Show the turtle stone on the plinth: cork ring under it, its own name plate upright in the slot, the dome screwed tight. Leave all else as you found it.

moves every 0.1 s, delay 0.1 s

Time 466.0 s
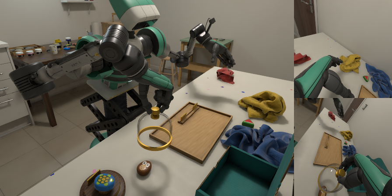C528 R499568358501600500586499551019t516531624i524564626m506565625r490542556l478542551e413553378 L595566472504564423404482480096t515512623i521394624m504394625r487393622l472396602e563590567

R459496466500483501500e501496500
R459497466499483502500
R459498466499482502500
R465500471500484502500
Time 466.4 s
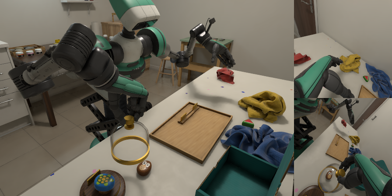C528 R481567344501600500571499571019t516531624i524564626m506565625r490542556l478542551e414552378 L595566472504564423404482480096t515512623i521394624m504394625r487393622l472396602e563590567

R475501479500489501500
R483502485499492501500e505492499
R485502487499493502500e502482500
R485501488499494502500e502476502 Le500501500
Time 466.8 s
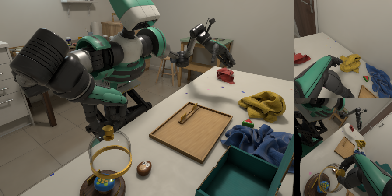C528 R472568336501600500560499580019t516531624i524564626m506565625r490542556l478542551e417548377 L595566472504564423404482480096t515512623i521394624m504394625r487393622l472396602e563590567

R485503488500495501500e501481502 Le500501500
R487509490500495500500e502491501
R491510493e501497501
R496506497
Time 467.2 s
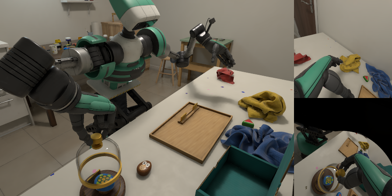C528 R467571332501600501554499584019t516531624i524564626m506565625r490542556l478542551e417543378 L595566472504564423404482480096t515512623i521394624m504394625r487393622l472396602e563590567

hold
R500499501499500501500t500517495i498490497r499501500
hold
hold
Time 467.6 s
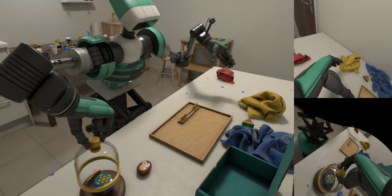C528 R467572332500600500554500584019t515531624i524564626m506565625r490543556l478542551e417543378 L595566472504564423404482480096t515512623i521394624m504394625r487393622l472396602e563590567

R501504502
R501509504
R500513504
R500515503
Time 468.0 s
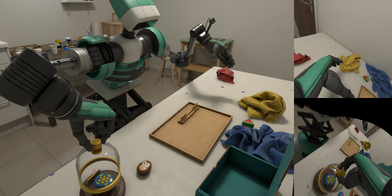C528 R467575333500600500554500584019t515530624i524564625m506565625r489543556l478542551e415545378 L595566472504564423404482480096t515512623i521394624m504394625r487393622l472396602e563590567

R500517502
R500517501
R500515501
R500512500
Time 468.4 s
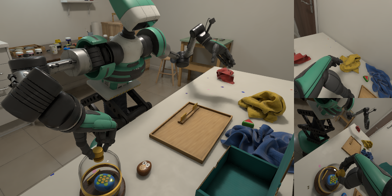C528 R467582334500600500554500584019t515530624i524564625m506565625r489543556l478542551e413547378 L595566472504564423404482480096t515512623i521394624m504394625r487393622l472396602e563590567

R500509500
R500506500
hold
hold
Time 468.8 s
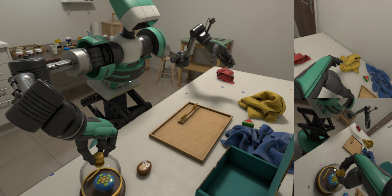C528 R467585334500600500554500584019t514530625i524564625m506565625r489543556l478542551e413548378 L595566472504564423404482480096t515512623i521394624m504394625r487393622l472396602e563590567

R500501501t502513496i499493498m500494498
Rt501504499i500498499m500498499
R500501500t500499500i500501500m500501500
Rt500499500i500502500m500502500
Rt500499500i500502500m500502500
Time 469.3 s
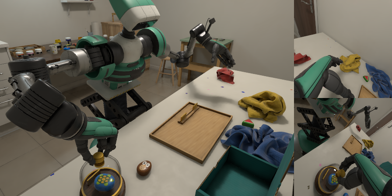C528 R467585334500600500555500584023t514526625i524565625m506565625r489543556l478542551e413548378 L595566472504564423404482480096t515512623i521394624m504394625r487393622l472396602e563590567

Rt500500499i500503500m500503500
R500500501t500496499i500506500m500506500r500499501l500499501
Rt501490499i500510500m500511500r500500503l501497503
Rt501483499i500514500m500515500r500499504l500499504
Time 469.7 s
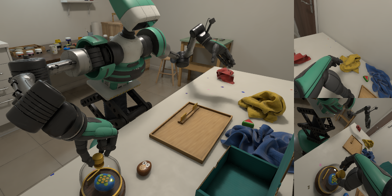C528 R468586334500600500554500584034t514522624i524571625m506572625r490542557l478540552e413548378 L595566472504564423404482480096t515512623i521394624m504394625r487393622l472396602e563590567

Rt501482500i500517500m500517500r501497504l501499503
Rt500483500i500518500m500517500r500498506l501500505
Rt500486501i500516500m501516500r500499505
Rm501509500l500500504
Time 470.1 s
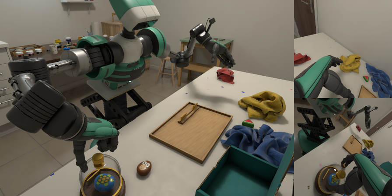C528 R467586334500600500554500584077t515501624i524593626m506594625r490540564l479539557e413548378 L595566472504564423404482480096t515512623i521394624m504394625r487393622l472396602e563590567

Rr500500502
Rt500499500
R500501500
R500503500
R500506500
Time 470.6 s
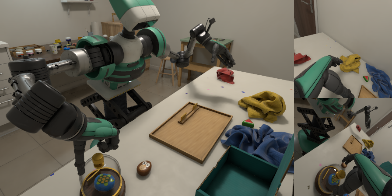C528 R467586334500600500554500584086t515496625i524597625m507597625r490540566l478539559e413549378 L595566472504564423404482480096t515512623i521394624m504394625r487393622l472396602e563590567

R500508500
R500509500
R500509500
R500506500
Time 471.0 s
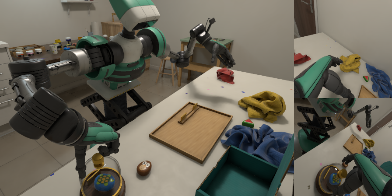C528 R468589334500600500554500584086t515496625i524597625m507597625r490540566l478539559e412550378 L595566472504564423404482480096t515512623i521394624m504394625r487393622l472396602e563590567

hold
R500500500
hold
Rt500502500i500497500m500497500
R500503500t500504500i500495500m500495500
R500506500m500495500
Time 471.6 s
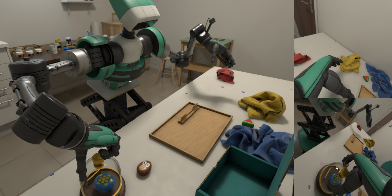C528 R468591334500600500555500584083t515497625i524595626m507596625r490540566l478539559e412550378 L595566472504564423404482480096t515512623i521394624m504394625r487393622l472396602e563590567

R499507500t500503500i500495500m500495500
R499506500t500499500i499500500m499500500
R499506500t500506501i499497500m500498500
R499507499501501500500t501509501m500497500r500500498l501500498
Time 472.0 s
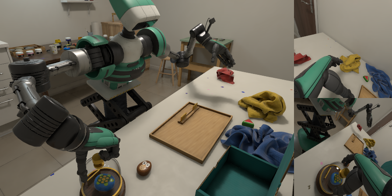C528 R468592334500600500554500584080t515498624i524593625m506592625r490540566l478539559e412550379 L595566473504564423404482480096t515512623i521394624m504394625r487393622l472396602e563590567

R500507499501512500500r500500497
R500507499501525500500l501500497
R499507498501537500500m500498500r500501498
R498507498501545499500
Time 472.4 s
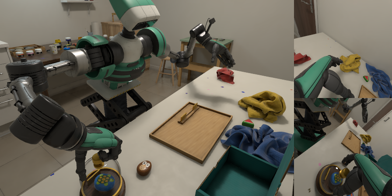C528 R468592334500600499573500569079t514498624i524593625m506592625r490540563l479539557e404552382 L595566473504563423404482481096t515512623i521394624m504394625r487393622l472396602e563590567

R498507499501549499500
R498507499501550499500
R499507499501550499500e468518526 Le500500499
R499507500501550499500
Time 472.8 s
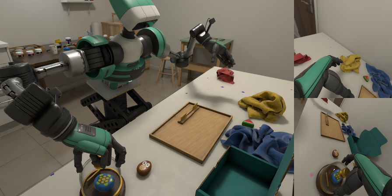C528 R468592334499600499600501506079t514499624i524594625m506593625r490541562l479539556e389558392 L595566473504564423404482480096t515512623i521394624m504394625r487393622l472396602e563590567

R499507500501550498500t503506501i500495501m500495500r500500499l500501499
R499507500500550499500
R499507500500550499500e492503511
R499507501500550499500e498501503
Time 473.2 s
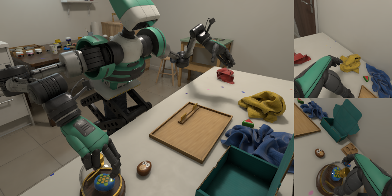C528 R468593334499600499579501438079t514500624i524594625m506593625r490541561l479540555e384561398 L595566473504564423404482480096t515512623i521394624m504394625r487393622l472396602e563590567

R499507501501550499500e505497495
R499507501500550499500e512493487
R499507501500550499500
R500507501500551500500
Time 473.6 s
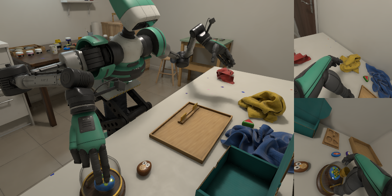C528 R468593334500600500518500402078t515501625i524594625m506594625r490541561l479540555e388558393 L595566473504564423404482480096t515512623i521394624m504394625r487393622l472396602e563590567

R500507501500551500500
R500507501500549500500
R500507501500542501500
R500507501501533501500
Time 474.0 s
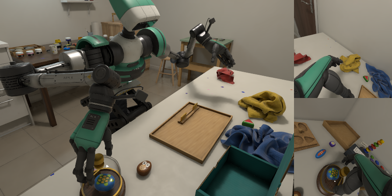C528 R468593333501600500450500414078t516501625i524594625m507594625r490541561l479540555e402554383 L595566473504564423404482480096t515512623i521394624m504394625r487393622l472396602e563590567

R500506501501519501500
hold
R500506501500501501500
Rt499504501i499493501
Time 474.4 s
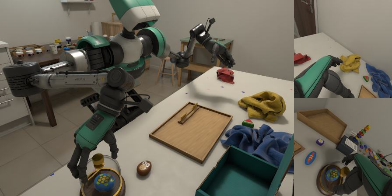C528 R467593333500600500431500428078t517501625i524594625m507593625r490541561l479540555e405553381 L595566473504564423404482480096t515512623i521394624m504394625r487393622l472396602e563590567

Rt499503501i499495501m500496501
R500501501t500501500i500499500m500499500
R500497502501498501500t500499500i500501500m500501500
R500495501500493501500i500502500m500502500
R500494501499485500500t500497500i500503500m500503500
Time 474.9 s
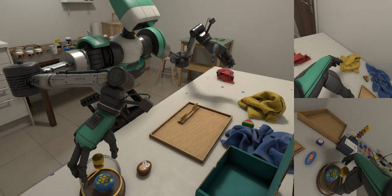C528 R468592334500600500433500426079t517501625i524595625m507594625r490541561l479540555e405553381 L595566472504564423404482480096t515512623i521394624m504394625r487393622l472396602e563590567

R500496500500470500500t500497500m500504500r500500501l500500501
R500498500500456500500t499497500m500502500r500500502l500499502
R499500500500449500500i499500500r500499503l500499503
R499500500499448500500r500499503e466514527 Le499500500
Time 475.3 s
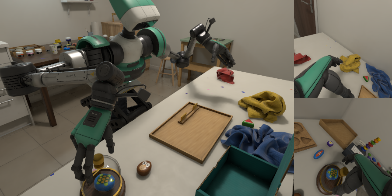C528 R468591334500600500476500403085t516497625i524597625m507597625r490541563l478540557e393556389 L595566472504564423404482480096t515512623i521394624m504394625r487393622l472396602e563590567

R499500500499448500500r500500502l500500502
R500499500499448500500r500500502
R499500500500448500500e486510515
R500500500500447499500
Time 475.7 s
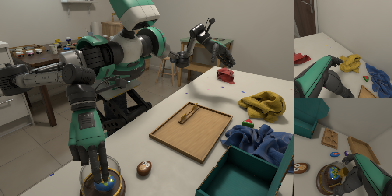C528 R468591334499600500549501413086t516496625i524597625m507597625r490540566l478539559e384561397 L595566473504564423404482480096t515512623i521394624m504394625r487393622l472396602e563590567

R500500499500447499500
R499499499500448499500
R500499499500448500500
R500500500500448500500
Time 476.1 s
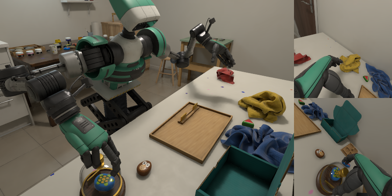C528 R467591334500600500596500471086t516496625i524597625m507597625r490540566l478540559e387559394 L595566472504564423404482480096t515512623i521394624m504394625r487393622l472396602e563590567

R500500500500448500500
R500500500500447500500
R501500500499447500500e541483473
R501500500499450501500
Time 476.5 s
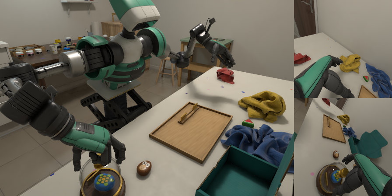C528 R467591334500600500589499546086t516496625i524597625m507597625r490540566l478540559e401553383 L595566472504564423404482480096t515512623i521394624m504394625r487393622l472396602e563590567

R500501500500461501500
R500503500500474501500e524491489
R500502500500487501500
hold
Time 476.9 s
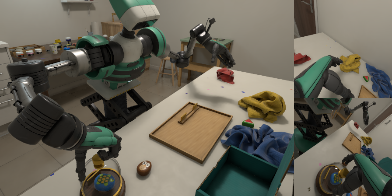C528 R468591334501600500555499583086t516496625i524597625m507597625r490540566l478540559e412549378 L595566472504564423404482480096t515512623i521394624m504394625r487393622l472396602e563590567

hold
R499500500500500500500
hold
hold
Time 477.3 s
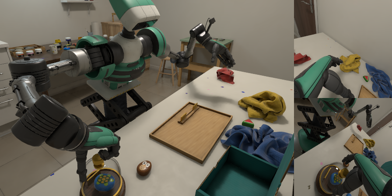C528 R468591334500600501554499584086t516496625i524597625m507597625r490540566l478540559e412549378 L595566472504564423404482480096t515512623i521394624m504394625r487393622l472396602e563590567

R500502500t499501499i500497500m500497500
R500504500t499503499i500495500m500494500
R500505500i500495500
R500504500t500502500i500495500m500495500
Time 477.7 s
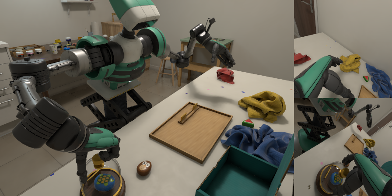C528 R468593334500600500554499584080t515498624i523593625m507593625r490540566l478540559e412549378 L595566472504564423404482480096t515512623i521394624m504394625r487393622l472396602e563590567

R499504500t500504500i500499500m500499500
R499505500500502500500t500511501i500497500m500497500r500500498l501500499
R499505499500512500500r500500497l501500498
R499505499500524500500i500497501
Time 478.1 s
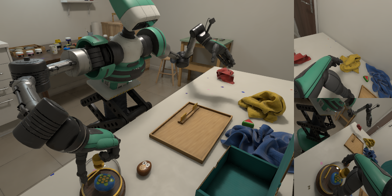C528 R468593334501600500560500580079t514498624i524592625m507593625r490540565l479540558e410550379 L595566473504564423404482480096t515512623i521394624m504394625r487393622l472396602e563590567

R499505500500537500500t502510502m499496501r500500497l500500498
R499505500501546500500
R499505500501549500500
R499506499501549499500t503509501i500496500m500496500r500501499l500500499
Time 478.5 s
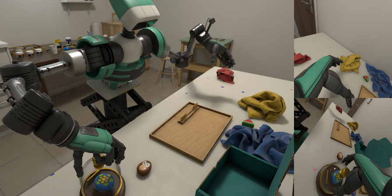C528 R468593334500600500595501532079t514499624i524593626m506593625r490540562l479540556e396555387 L595566473504564423404482480096t515512623i521394624m504394625r487393622l472396602e563590567

R499506500500550499500e467516527
R499506500500550499500e474515525
R499505500501550499500e479512521
R499505501501549499500e485507516
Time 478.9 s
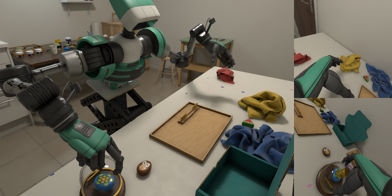C528 R468593334499600500592501462079t514499624i524593625m506593625r490541561l478540555e385561396 L595566473504564423404482480096t515512623i521394624m504394625r487393622l472396602e563590567

R499505501500549499500
R500505501500550499500
R500505501500550499500
R500505501500550499500
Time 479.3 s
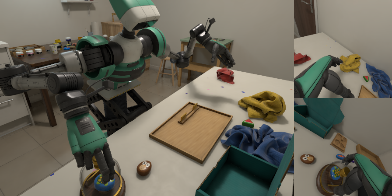C528 R468593334500600500544500410078t514501624i524593625m506594625r490541561l478540555e384560397 L595566473504564423404482480096t515512623i521394624m504394625r487393622l472396602e563590567

R500505501500550499500t503506501i499495501m500493500
R500505501500550500500
R500505501501549500500
R500505501501548500500
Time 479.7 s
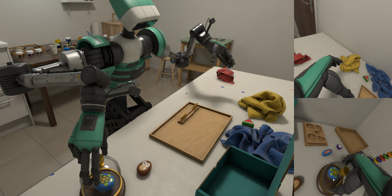C528 R467593333501600500474500403078t516501625i524593625m506594625r490541561l478540555e394556388 L595566473504564423404482480096t515512623i521394624m504394625r487393622l472396602e563590567

R500505501500542501500
R501505501500533501500t499506500e527493484
R501505501501519501500e515494491
R500505501
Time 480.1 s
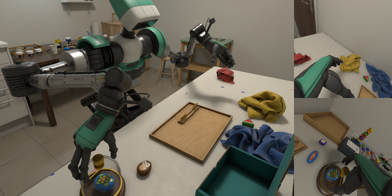C528 R468593333500600499433500426078t516501624i524593626m506594625r490541561l478540555e405553381 L595566473504564423404482480096t515512623i521394624m504394625r487393622l472396602e563590567

hold
hold
R500500501t499504500i499496500m500495500
R500496501501498500500t500501500i500499500m500498500
R500494501500493500500t500499500i500501500m500501500
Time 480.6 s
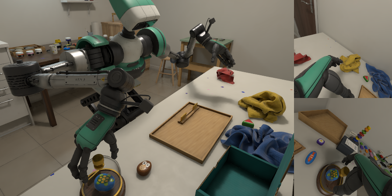C528 R467593333499600500433500426077t516501624i523593625m506594625r490541561l478540555e405552381 L595566472504564423404482480096t515512623i521394624m504394625r487393622l472396602e563590567

R500494501500485500500t500497500i500503500m500502500
R500496501500470500500t500494500i500505500m500505500r500500501l500500501
R500499500500456500500i500503500m500503500r500500502l500500502
R499500500500450500500t500498500r500499503
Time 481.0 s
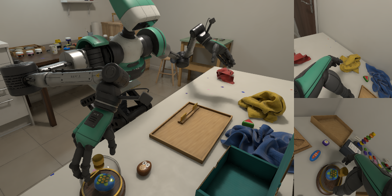C528 R468591334500600500460500409084t516497624i524597625m506596625r490541562l478540556e396555386 L595566472504564423404482480096t515512623i521394624m504394625r487393622l472396602e563590567

R499500500499448500500r500500502l500500502e466513527
R499499500499448500500r500500502
R499500500500448500500t499500500r500500502l500500502e478512521
R500499500500448499500 Le499497502
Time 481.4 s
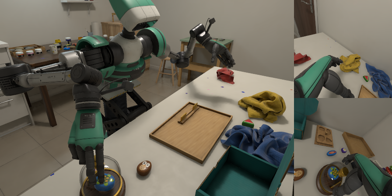C528 R467591334499600500533501406086t516496624i524597625m506597625r490540565l478540558e385559396 L595566472504564423404482480096t515512623i521394624m504394625r487393622l472396602e563590566

R500500500500448499500l501500501e495506507
R499499499499448499500
R499501499500448500500
R500500499500448500500
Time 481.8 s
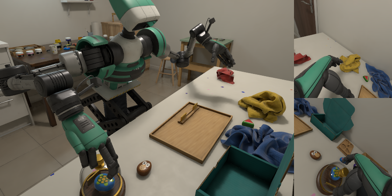C528 R467591334499600500589500454086t515496624i524597625m506597625r490540566l479540559e385560396 L595566473504564423404482480096t515512623i521394624m504394625r487393622l472396602e563590567

R501500500500448500500
R500499500500448500500
R500499500500448500500
R500500500500448500500e541483473
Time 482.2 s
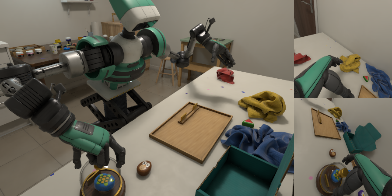C528 R467591334500600500596500528086t515496624i524597625m506597625r490540566l479540559e397555386 L595566472504564423404482480096t515512623i521394624m504394625r487393622l472396602e563590567

R501501500500450501500
R500501500499460501500
R500504501500474501500e523493490
R500502500500487501500e512494496
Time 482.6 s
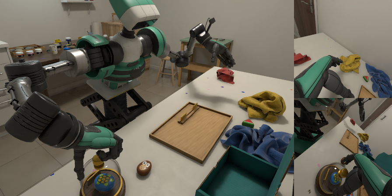C528 R468591334501600500560499580086t515496624i524597625m506597625r490540566l479540559e411550379 L595566472504564423404482480096t515512623i521394624m504394625r487393622l472396602e563590567

hold
hold
hold
hold
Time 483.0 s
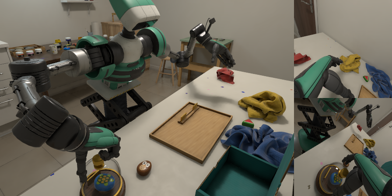C528 R468592334500600500554500584086t515496624i524597625m506597625r490540566l479540559e412549378 L595566472504564423404482480096t515512623i521394624m504394625r487393622l472396602e563590567

hold
hold
R500500500
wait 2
R500502500t500504500i500498500m500497500
R499504500t500506500i500495500m500495500
R499504500m500495500
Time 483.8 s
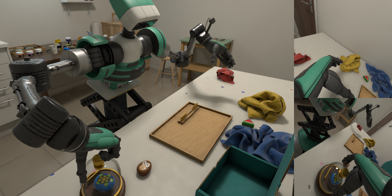C528 R468593334500600500554500584082t515498624i524596626m506596625r490540566l479540559e412550378 L595566472504564423404482480096t515512623i521394624m504394625r487393622l472396602e563590567

R500503500t500501500i500496500m500495500
R500505500t501508501m500497500
R500507500t501510501r500500499l500500499
R499508499r500500498l500500498
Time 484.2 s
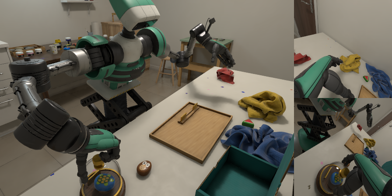C528 R468593334500600500554500584079t515499624i524593625m506593625r490540566l479540559e412550378 L595566473504564423404482480096t515512623i521394624m504394625r487393622l472396602e563590567

R499510499500502500500
R499510499500512500500r500501498
R499510499501524500500
R499510499501536500500
